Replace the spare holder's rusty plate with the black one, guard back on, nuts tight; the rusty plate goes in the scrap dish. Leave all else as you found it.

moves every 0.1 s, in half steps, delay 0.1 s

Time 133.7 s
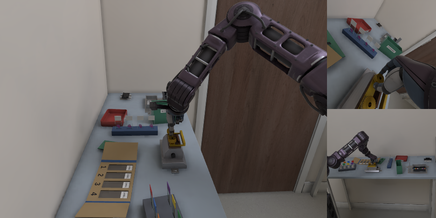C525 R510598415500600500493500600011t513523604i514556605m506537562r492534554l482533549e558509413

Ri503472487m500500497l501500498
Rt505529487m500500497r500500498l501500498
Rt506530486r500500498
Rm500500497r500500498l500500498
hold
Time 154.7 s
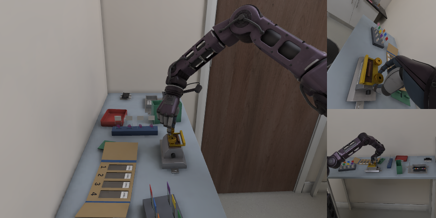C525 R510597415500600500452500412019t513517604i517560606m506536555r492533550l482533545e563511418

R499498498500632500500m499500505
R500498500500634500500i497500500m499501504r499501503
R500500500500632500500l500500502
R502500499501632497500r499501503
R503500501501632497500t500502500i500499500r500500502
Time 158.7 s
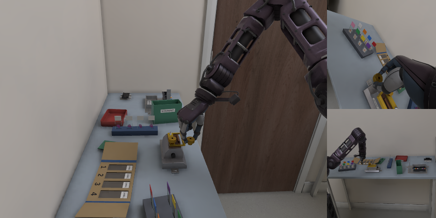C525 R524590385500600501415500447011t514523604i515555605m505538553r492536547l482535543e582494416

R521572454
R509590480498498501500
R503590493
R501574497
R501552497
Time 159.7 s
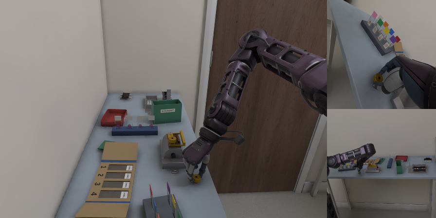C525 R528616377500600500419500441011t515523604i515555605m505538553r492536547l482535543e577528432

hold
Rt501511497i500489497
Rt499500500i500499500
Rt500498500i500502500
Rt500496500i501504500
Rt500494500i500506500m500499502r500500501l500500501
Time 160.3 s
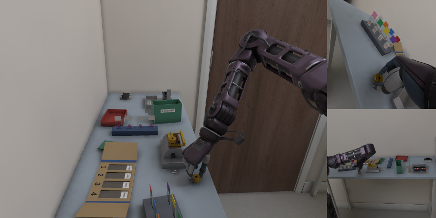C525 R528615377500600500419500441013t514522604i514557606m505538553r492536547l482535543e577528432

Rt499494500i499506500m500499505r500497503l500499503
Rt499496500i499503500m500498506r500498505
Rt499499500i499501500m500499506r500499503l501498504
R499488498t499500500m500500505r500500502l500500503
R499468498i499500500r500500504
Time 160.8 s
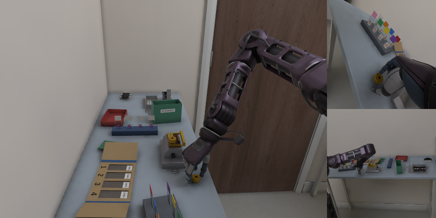C525 R528616377500600500419500441021t514516604i513563605m505536559r492534551l482534546e577528432

R501442497r500501503l500500501
R502416496r500501503l500500501
R499406503r500500502l501499502
R492412510l500500501
R485436518502526499500t500501500i500499500
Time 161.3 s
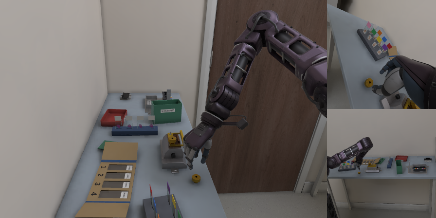C525 R528601377499600500419499441022t513516604i513563605m505536562r492534555l482533549e579511427

R480460524502568499500l500499500e533496508
R478480533499604498500l500499500e525548536
R475490539498618501500e496558531
R470496542500622500500e457538506
R466500544502624499500e427510477
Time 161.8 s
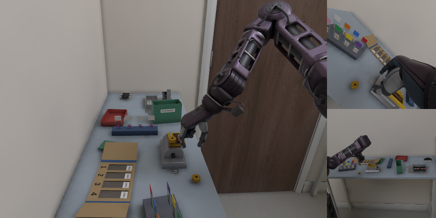C525 R523591384500600499400500496020t513516604i513562605m505536562r492534556l482532550e584509427

R465502545502624499500e411486454
R465502545503622501500e404462428
R466504544501622502500e409466422
R468504543503622501500e418480424
R474510537501602502500e434490435
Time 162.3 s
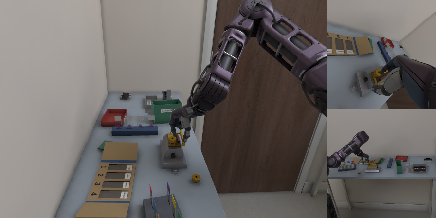C525 R515591396500600500446500584020t513516604i513562605m505536562r492534556l482532550e564505415

R483520522500562500500
R492526510500528500500t499511500i500489500
R499530503t500507499i501492499r500500499
R503524501t500503500i500496500
R503514498t500502500i500494499
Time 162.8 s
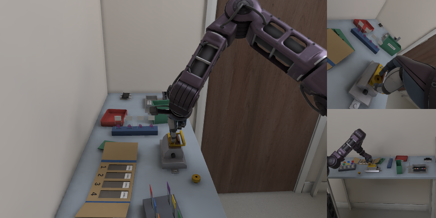C525 R511596401500600500494500600012t512522604i513557606m505536562r492534556l482532550e553506406

Rt501516496i502482495m500500499r500500499l501501499
Rt503527490i505472488m500500497r500500497l501500498
Rt504529488i506471487
R501500497500492500500t503525490i505474489m500500497l501500498
R499498498500450500500t503523491i505476490m500500497r500500498l501500498
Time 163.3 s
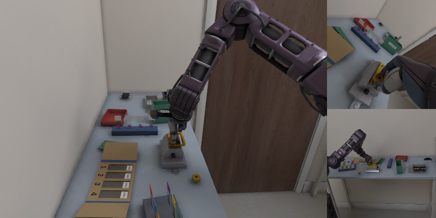C525 R511598402500600500493500600010t512523604i512555605m505537560r492534553l482533548e552507406

R499498498500404500500t503525490i505473488r500500498
R499498498498374501500t504529487i506471486m500500497r500500498l500500498
R501498497498368501500t504530486i506470485r500500498l500500498e591506571
R500498496501366502500m500500498r499500498
R499498494501366502500t504530487m500500498r499501498l500501498e576496540
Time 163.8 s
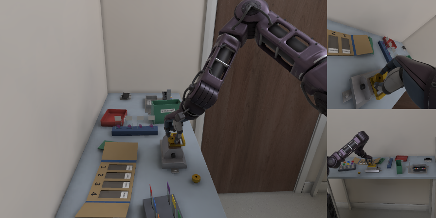C525 R511598402500600499427501568010t512524604i513555605m505537556r492533550l483533545e566507417

R499500494501368502500
R499498494500368500500
R500498493500368500500m500501499r500501499l500501499
R500498493500366500500e457498477
R501498494499366498500
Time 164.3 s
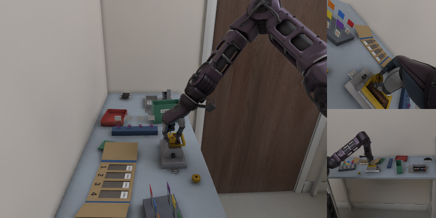C525 R511598402500600501407500464010t512524604i513555605m505537554r491534548l482534543e574504420

R504498495499368498500t504524491i504477490
R504498495499368498500t501508498i501492498
R504498495499384498500t500499500i499501500
R505498497499468498500t500497500i498503500
R504498495500560500500t500495500i500504500
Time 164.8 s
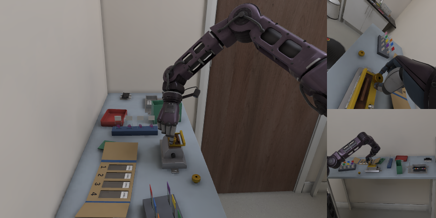C525 R511598402499600500490500401012t512522604i513556605m505538553r492535548l482535543e560511416

R505498497498620501500t500493500i500507500m500499504r500500503l500499503
R505498497498632501500t501494500i500504500m500500505r500499503
R501498497500632500500t501498500m500500505r500499506l500499505
R499498498500632500500m500500505
R500500500500634500500m500499504
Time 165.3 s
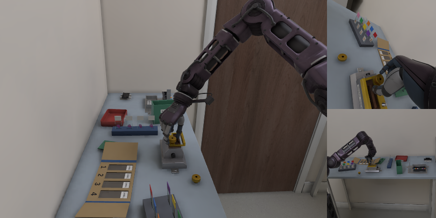C525 R511598401500600500422500438022t512515604i513562605m505537558r492534551l482533546e571505419

R503500501500634500500m500499503r500500502l500500501
R503500501502634499500m500500502r500500502l500500501e482528509
R501498502502632499500t500504500i500495500l501500502e446516482
R498498501502632499500
R497498499503632501500t500504500i500495500e409496436
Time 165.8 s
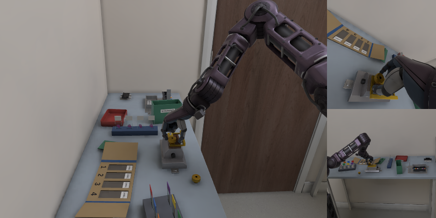C525 R512598401500600499411501545020t513517604i513561605m505536562r492534555l482533549e572508421

R499500498503632501500t500504500i500495500
R501500497503616501500
R501500497500534500500t500503500i500499499
R502498499500440500500t500499500i500496499
R504498500500382500500t501511497i502485496m500500499r500500499l500500499e575500564
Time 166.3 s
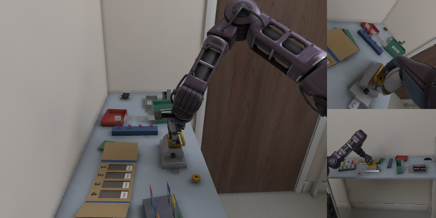C525 R511598401500600500479500598013t513522604i513557606m505537562r492534556l482533550e555508409

R504498500500368500500t502523492i504475491m500500497r500500497l500500498e591504571
R502500496500366500500t503532487i506469486
R501500494500364500500m500500497l500500498e580498542
R501500494500366500500i504470485m500500497r500500498l500500498
R502498496501366502500t502528488i506471486r500500498
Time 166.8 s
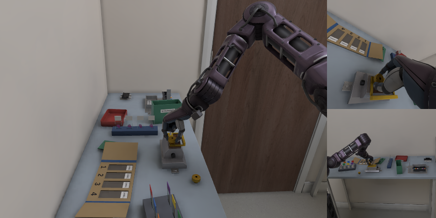C525 R511598402500600500405500530010t513523604i513554605m505537559r492534553l482533548e574508423

R501498497501368502500t502524491i505474489m500500497r500500498l501500498
R501498497500368500500t501521492i504478491r500500498e453492470
R501498497499368498500t500517494i503481493m500500498r500500498l500501498
R502500496499368498500t499512496i502487496l500500499
R502500496499368498500t500504499i501495499m500500501r500500501
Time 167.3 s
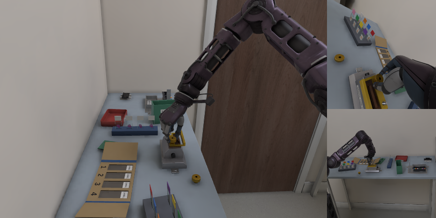C525 R511598401499600501432500427011t514523604i513555605m505537556r492533550l483534545e569505418

R503498498499384498500t500499500i500501500l500500501
R502498499499468498500t500497500i500503500l500500501
R502498496500560500500t500495500i500504500
R504498495500620500500t499493500i500506500m500500502r500500502l500500501e561458519
R505496497498632501500t499496501m500499503l500500501
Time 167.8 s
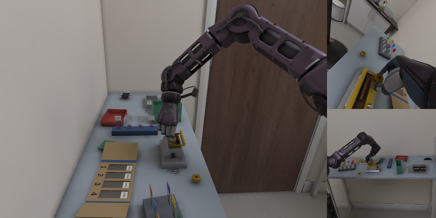C525 R511598402500600500477500403015t514520604i512558605m505537556r492533551l482534546e562510416

R501498497498634501500i500502500m500500505l500500501
R499500498500634500500r500500502l500500501
R500500500502634499500t499501500l500500501
R503500501502630499500l500500501
R503500501502630499500m500500501r500500502l500499503e489536516
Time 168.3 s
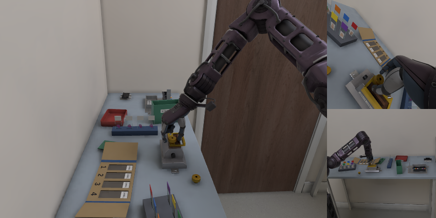C525 R511598401500600499402500480021t513516605i512562606m506537561r492533554l482534547e575504421

R501498502502632499500e446522484
R497498499503634501500
R497498499503632501500t500506500i500494500e406494436
R500500500503632501500
R500500500503624501500t500506500i500494500
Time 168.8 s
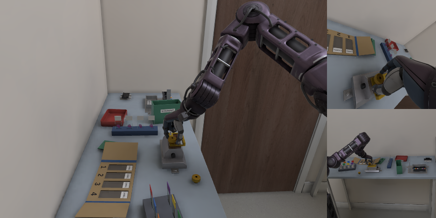C525 R511598401500600499439501579019t513517605i512561606m506537562r492533556l482533550e563509417

R501500497500582500500t500503499i500496499
R501498497500536500500t501513496i502486496m500500499r500501498l501500499
Rt503524491i504475490m500500497r500500497l501500498
Rt504531487i506469486
Rt503530487i506470486m500500497r500500498l501500498
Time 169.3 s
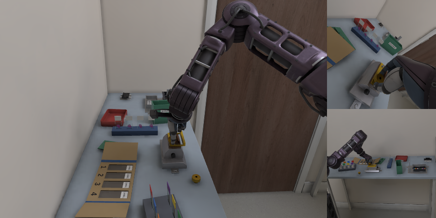C525 R511598401500600500493500600010t513523604i512556605m506537561r492534554l482533549e553509408

Rt501523492i504476491m500500497r500500498l501500498
R501498497500500500500t500514496i502485495r500500498
R502496499t501512497i500486496m500500497r500500498l500500498
Rt506516495i496484494r500500498l500500498
Rt506514496i500485495m500500497r500500498
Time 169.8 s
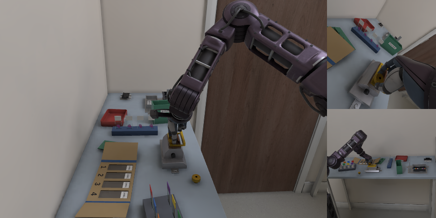C525 R511598401500600500493500600010t510524604i515556605m506537557r492533551l483533546e553509408

Rt505512497i501489497r500500498l500500498
Rt504511497m500500498r499501498
Rt502511497m500501498l500501499
R502498499500474500500i501490497l500501499
R502498499500426500500t501510497r500501499
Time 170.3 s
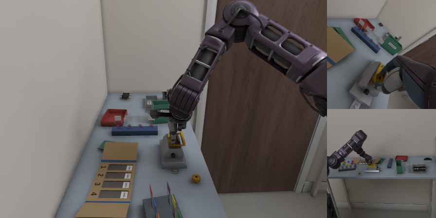C525 R511598401500600500493500600011t514523604i513556605m506537553r492534548l482533544e553509408

R502496499500386500500l500501499
R502496499500370500500r500501499e590506574
R502498499500368500500t500513497i502488497r500501499e597510569
R502498496501368502500t499515496i502486496l500501500e591504552
R501498494499368503500t500517495i503484495r500501500
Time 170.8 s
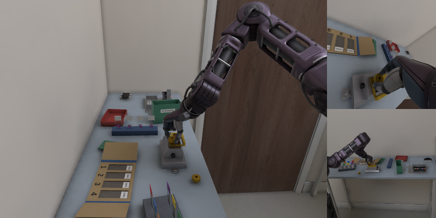C525 R511598402501600500420501559012t515522604i512556605m506538552r492535547l482534543e569509421

R501498497498368501500t500518494i504481493
R499496498500366500500t501520493i504478492
R500496496501366502500e449468456
R501496494500366500500
R502498496499366498500t501522492
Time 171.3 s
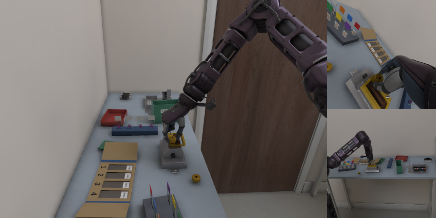C525 R511598402499600501411500454011t514523604i514555605m506538552r492536547l482535543e573503419

R502498496499368498500t500511497i501489497
R502498496499368498500t500499500i500499500
R503498498499422498500t500497500i500502500e468538498
R503498498499518498500t500495500i501503500
R503496498498596501500t499495500i501505500m500499502r500500501l500500501
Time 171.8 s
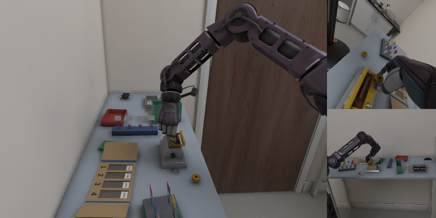C525 R511598402500600500495500400014t514521604i513557606m506538552r492536547l482535543e558511414

R505496497498630501500i500505500m500499506r500499504l500498504
R502498496500634500500i499503500m500498506r500499503l500499503
R501498497500634500500t499499500m500499506r500498505l501498505
R499500498500632500500m500500505r500500503
R503500501500632500500
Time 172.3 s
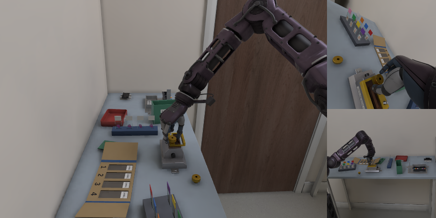C525 R511598401500600500415500448020t514517604i513562606m506536559r492535551l482534547e572503419

R503500501502630499500r500500502
R503498501502632499500l500500501e469530503
R500500500502632499500t500505500i500494500r500499502
R497500499503632501500e409496444
R497500499503632501500i500494500
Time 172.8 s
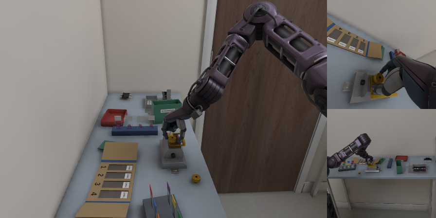C525 R512598401500600499416501555019t513517604i513561606m506536562r492534555l482533550e571509421

R500498500502632499500t500504500i500499500
R502498499502578499500t500501500i500497499
R502498499500482500500t500509498i501489497m500500499r500500499l500500499
R503498501500404500500t501517495i502481494m500500497r500500497l500500498e558496549
R504498500500374500500t502521493i503478492l501500498
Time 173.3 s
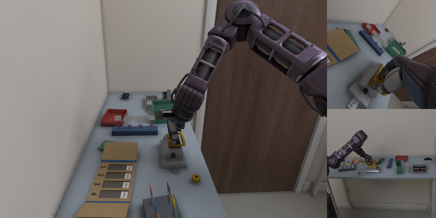C525 R511598401500600500472500596012t513522604i513556605m506536562r492534555l482533550e557508411

R503498498500366500500m500500497l501500498e597510569
R502498496500364500500t500522492i504479492m500500497r500500498l501501498e596504556
R502498496501366502500r500500498
R502498496501366502500m500500497r500500498l500500498
R501498497499366503500i503478492r500500498l500500498
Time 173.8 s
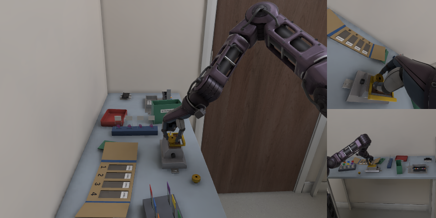C525 R511598402501600500402500519010t514523604i514555605m506536557r492534551l483534546e576508424

R501498497500366500500e449470456
R501498497500366500500m500500498r500500498l500500498
R502498496501366497500
R504498495499368498500t504511497i496488496m500500499
R505498497499368498500t502499500i499500500m500500501r500500501l500500501
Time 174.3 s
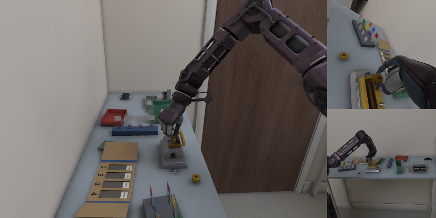C525 R511598402499600501441500419009t509524604i521553605m506536554r492534549l482533544e567505417

R503498498499422498500t502497500i500502500
R503498498499518498500t501496500i502504500e516502514
R503498498500596500500t500496500i501504500
R506498499498630501500t500495500m500500501
R503498498500634500500i498502500m500500503r500500502l500500501
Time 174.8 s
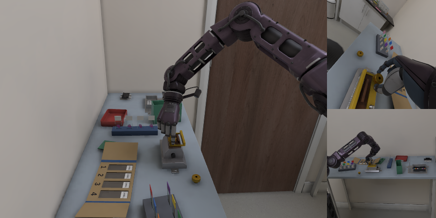C525 R511598402500600500467500406015t511519604i521558606m506536555r492534550l482533545e564508417

R500498496500634500500t501498501i496502500m500500505r500500503l501499502
R499498498500634500500t502500501i495502500m499500505r500500503
R502500499500634500500m499500504r499500503l500499502
R503500501502632499500i497501500r499500503
R501500502502630499500i497501500r500500502l500500502e468530501
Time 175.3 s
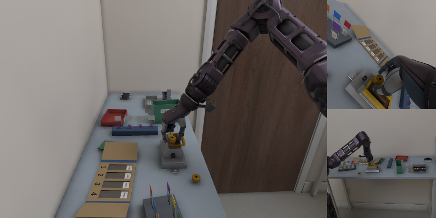C525 R511598401500600499400500491020t512516605i516561606m505536561r492533553l483532547e576505422

R499498503502630499500m500500501
R497498499503632501500e410496445
R499498498503634501500t500506500i499493500r500500501l500501502
R499500498503632501500
R501500497502606499500t500506499i500493499
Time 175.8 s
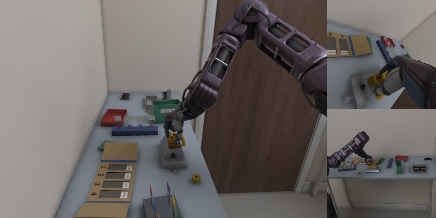C525 R511597401500600500448500585019t512518605i513561606m505536562r492533555l482532549e561508415

R501500497500556500500t500504499i500494498
R502498499500518500500t501511497i502487496m500500499r500501498l500500498
Rt502518494i503479493m500500497r500500497
R503498498t503522493i504477492
R502498496500490500500m500500497r500500498l501500498
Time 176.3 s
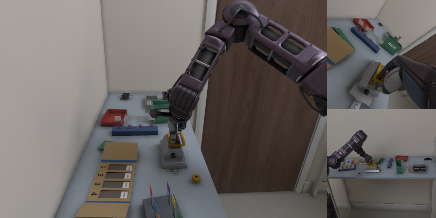C525 R511598402500600500494500600011t512523604i513555605m505536561r492534554l482533549e553509408

R502498499500450500500m500500497r500500498
R500498500500402500500i501478491r500500498l501500498e557492547
R502498499500374500500m500500497r500500498l500500498
R501498497500368500500e597506574
R502498496500368500500t502518494i503482494m500500497r500500498l500500498e596510563
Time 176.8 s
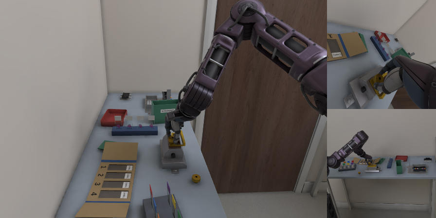C525 R511598402500600500444500583010t513523604i513555605m505536557r492533551l483533546e562508415

R502498496500366500500t501516495i503485495r500500498
R502498496500366500500t500514496i502486496m500501498l500500498e547476508
R501498497499368503500t500512496r500501498
R501498497499368503500i502486496l500501499
R501498497500368500500m500501499e443484460
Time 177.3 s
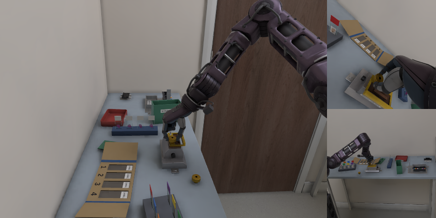C525 R511598402500600500401500485011t514523604i512556606m505537553r492534548l482533544e577505422

R501498497501366497500t500513496i503485495r499501499
R502498496501366497500t500511497i502488496
R502498496499368498500t500504499i500496499r500501500
R505498497499386498500t500499500i499501500m500499501r501499500
R503498498499466498500t500497500i500503500e491524508
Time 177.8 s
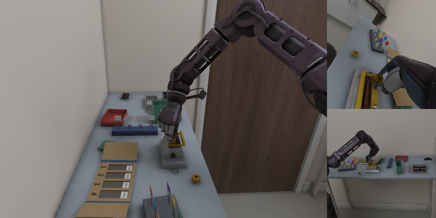C525 R511597402499600501471501404012t514523604i513556605m505538552r492535547l482534543e562507415

R502498496500560500500t499495500i500505500
R505496497498620501500t499493500i501506500m500499504r500499502l500498502
R505496497498632501500t499496500i500504500m500500505r499500504l500499504
R501498497498632501500m500500505r499500504l500499504
R498500497500634500500m500500505
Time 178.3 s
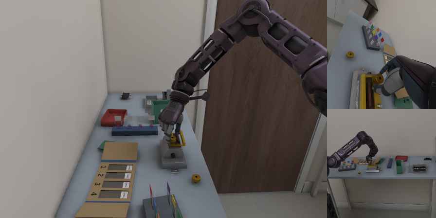C525 R511597402500600500437500422021t514516604i513563606m505536556r492533549l482533545e569505418

R500500500500632500500i500499500m500500504r500501503
R503500501502632499500m500500503r500501503l500500501
R503500501502632499500l500500501
R501500502502632499500t499504501i500494500m500500501r500500502l500500502e450524488
R498498501502632499500
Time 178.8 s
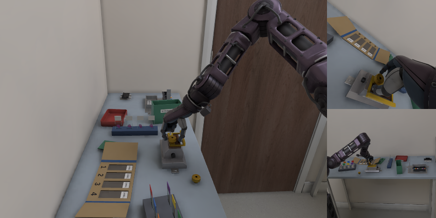C525 R511597401500600499403500523021t513516604i513562606m505536562r492534554l482533548e575507423

R497498499503632501500t500504500i500494500e405492434
R499498498503632501500t500506500i500498500
R502500499503616501500t500504499i500495499
R502500499500534500500t500510498i501489497m500500498r500500499l501500499
R502500499500440500500t502517494i503481493m500500497r500500497l501500498
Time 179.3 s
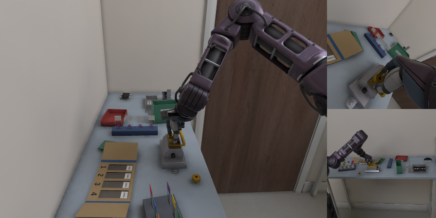C525 R511597401500600500476500597013t512522605i513557606m505536562r492534555l482533550e556508410

R503498501500382500500t503521493i503478492
R503498498500368500500m500500497l501500498e594508571
R501498497500366500500t501522492i504479492m500500497r500500498l501500498e597506562
R501498494500364500500r500500498
R502498496501366502500m500500497r500500498l500500498e547476508
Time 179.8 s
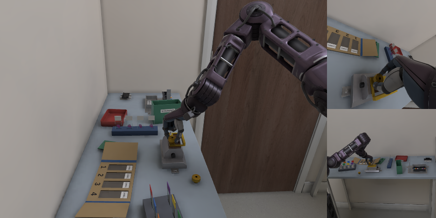C525 R511598402501600500414501551010t514523604i513555605m505536558r492534552l483533547e571509422

R501498497501366502500
R500498496500368500500t503520493m500500498r500500498l500500498
R500498496500368500500
R502498496499368498500t503521493m500501498r500500498l500501499
R502498496499366498500t502516495i500483494
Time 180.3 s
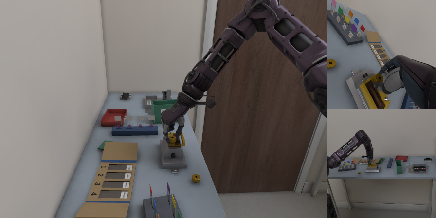C525 R511597402499600501417500444010t512523604i516555605m505536555r492534549l483533544e571502417

R504498495499366498500t500506499i499494499m500500501r500501500l500500501
R505498497499386498500t499499500i500501500m500499501r500500501l500499501e448550492
R503498498499470498500t499497500i501503500e497524514
R503498498500562500500t499495500i501505500
R505496497498618501500t500494500i500506500m500500504r500500502l500500501
